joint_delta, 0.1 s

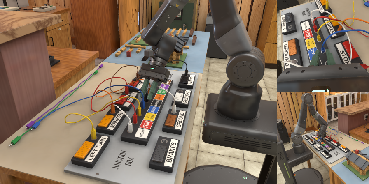R joints 8 33 112 60 48 -130, 400 61 77, 16 62 -77, 97 -26 -1, 21. Torso joints 369. Base. Camera 181 868 532, 26 -85 -46, -95 -30 0

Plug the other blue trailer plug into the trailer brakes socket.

R502439486448542593500 B500500500
